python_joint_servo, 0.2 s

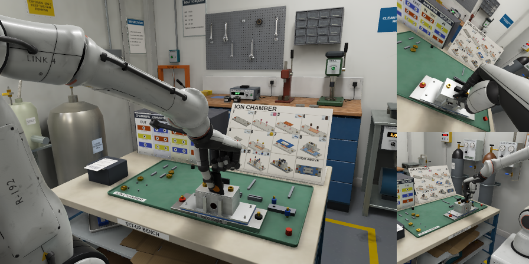R joints 13 -18 132 -2 28 -13, 526 -73 131, 7 0 -100, 98 -18 7, 0, tips 22 56 176, 24 79 178, 9 62 98, -14 58 87, -30 57 78. Torso joints 439. Base. Camera -169 -343 491, 88 40 -27, 40 -91 -3
arm.servo_j([0.219, -0.306, 2.310, -0.041, 0.486, -0.219])
arm.gripper.move(0.000)
arm.move_thumb(0.022, 0.056, 0.176)
arm.move_index(0.024, 0.079, 0.178)
arm.move_middle(0.009, 0.062, 0.098)
arm.move_ring(-0.014, 0.058, 0.087)
arm.move_little(-0.030, 0.057, 0.078)
torso.move(0.439)
base.move(0.000, 0.000, 0.000)

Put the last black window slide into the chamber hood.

arm.servo_j([0.218, -0.306, 2.308, -0.042, 0.488, -0.218])
arm.move_thumb(0.022, 0.067, 0.173)
arm.move_index(0.025, 0.068, 0.174)
arm.move_middle(0.009, 0.062, 0.094)
arm.move_ring(-0.014, 0.059, 0.083)
arm.move_little(-0.030, 0.057, 0.075)
